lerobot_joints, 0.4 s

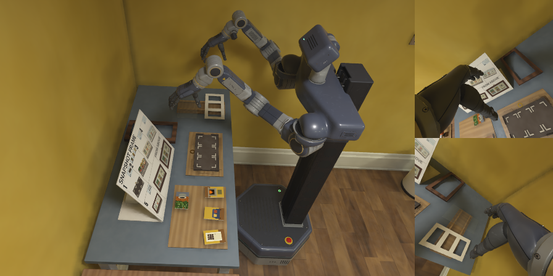R joints 80 89 -46 97 84 -98 13, 436 -406 1134, 0 0 -100, 100 0 0, 96, tips 15 -12 123, 21 106 124, 4 106 125, -13 107 122, -28 104 102. L joints -55 87 42 75 -64 -98 -7, 558 -3 1133, 0 0 -100, -100 0 0, 96, tips 15 12 123, 21 -106 124, 4 -106 125, -13 -107 122, -28 -104 102. Torso joints 536. Base. Camera 480 993 1951, -2 -70 -72, -100 -2 4
{"right_j1.pos": 79.8, "right_j2.pos": 89.0, "right_j3.pos": -46.3, "right_j4.pos": 96.7, "right_j5.pos": 83.9, "right_j6.pos": -97.8, "right_j7.pos": 13.5, "right_grip.pos": 100, "right_thumb_x.pos": 15.0, "right_thumb_y.pos": -12.0, "right_thumb_z.pos": 123.1, "right_index_x.pos": 21.1, "right_index_y.pos": 105.6, "right_index_z.pos": 124.2, "right_middle_x.pos": 4.0, "right_middle_y.pos": 106.3, "right_middle_z.pos": 125.3, "right_ring_x.pos": -12.5, "right_ring_y.pos": 106.7, "right_ring_z.pos": 121.6, "right_little_x.pos": -28.1, "right_little_y.pos": 104.4, "right_little_z.pos": 102.2, "left_j1.pos": -54.8, "left_j2.pos": 86.9, "left_j3.pos": 41.8, "left_j4.pos": 75.0, "left_j5.pos": -63.5, "left_j6.pos": -98.3, "left_j7.pos": -7.5, "left_grip.pos": 100, "left_thumb_x.pos": 15.1, "left_thumb_y.pos": 12.0, "left_thumb_z.pos": 123.1, "left_index_x.pos": 21.1, "left_index_y.pos": -105.7, "left_index_z.pos": 124.2, "left_middle_x.pos": 4.0, "left_middle_y.pos": -106.2, "left_middle_z.pos": 125.3, "left_ring_x.pos": -12.5, "left_ring_y.pos": -106.9, "left_ring_z.pos": 121.5, "left_little_x.pos": -28.1, "left_little_y.pos": -104.4, "left_little_z.pos": 102.2, "t1.pos": 536.0, "forward.pos": 0.0, "left.pos": 0.0, "turn_left.pos": 0.0}

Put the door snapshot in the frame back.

{"right_j1.pos": 79.7, "right_j2.pos": 89.1, "right_j3.pos": -46.3, "right_j4.pos": 96.7, "right_j5.pos": 83.9, "right_j6.pos": -97.8, "right_j7.pos": 13.5, "right_grip.pos": 100, "right_thumb_x.pos": 14.9, "right_thumb_y.pos": -12.0, "right_thumb_z.pos": 123.1, "right_index_x.pos": 21.1, "right_index_y.pos": 105.6, "right_index_z.pos": 124.3, "right_middle_x.pos": 3.9, "right_middle_y.pos": 106.3, "right_middle_z.pos": 125.3, "right_ring_x.pos": -12.6, "right_ring_y.pos": 106.7, "right_ring_z.pos": 121.6, "right_little_x.pos": -28.2, "right_little_y.pos": 104.3, "right_little_z.pos": 102.2, "left_j1.pos": -49.5, "left_j2.pos": 81.7, "left_j3.pos": 40.8, "left_j4.pos": 78.0, "left_j5.pos": -56.4, "left_j6.pos": -99.2, "left_j7.pos": -10.9, "left_grip.pos": 100, "left_thumb_x.pos": 15.1, "left_thumb_y.pos": 12.0, "left_thumb_z.pos": 123.1, "left_index_x.pos": 21.1, "left_index_y.pos": -105.7, "left_index_z.pos": 124.2, "left_middle_x.pos": 4.0, "left_middle_y.pos": -106.2, "left_middle_z.pos": 125.3, "left_ring_x.pos": -12.5, "left_ring_y.pos": -106.9, "left_ring_z.pos": 121.5, "left_little_x.pos": -28.1, "left_little_y.pos": -104.4, "left_little_z.pos": 102.2, "t1.pos": 535.6, "forward.pos": 0.0, "left.pos": -0.1, "turn_left.pos": 0.0}
